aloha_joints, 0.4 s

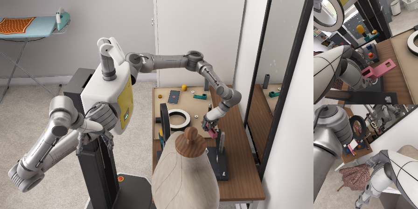R joints 125 147 -66 125 -47 113 158, 129 -427 570, -3 -23 -97, 76 63 -17, 104, tips 9 -10 133, 25 112 135, 7 113 135, -11 113 131. L joints 65 48 -63 96 117 -88 -87, 548 150 192, -2 -1 -100, 82 57 -2, 24, tips 15 -29 134, 26 -69 135, 7 -69 135, -11 -46 60. Torso joints 795. Base. Camera 588 -1190 1515, -19 73 -65, 98 22 -4
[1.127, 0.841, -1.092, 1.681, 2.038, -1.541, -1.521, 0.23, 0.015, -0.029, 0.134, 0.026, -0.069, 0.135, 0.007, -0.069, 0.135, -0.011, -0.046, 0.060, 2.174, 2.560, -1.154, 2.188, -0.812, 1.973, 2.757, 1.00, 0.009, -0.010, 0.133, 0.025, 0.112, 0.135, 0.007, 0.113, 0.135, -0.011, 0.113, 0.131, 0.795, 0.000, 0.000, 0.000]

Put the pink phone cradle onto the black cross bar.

[1.218, 0.685, -1.110, 1.448, 2.016, -1.770, -1.804, 0.09, 0.016, -0.051, 0.127, 0.024, -0.058, 0.132, 0.006, -0.060, 0.131, -0.011, -0.045, 0.061, 2.175, 2.561, -1.154, 2.188, -0.811, 1.974, 2.756, 1.00, 0.009, -0.010, 0.133, 0.025, 0.112, 0.135, 0.007, 0.113, 0.135, -0.011, 0.113, 0.131, 0.795, 0.000, 0.000, 0.000]
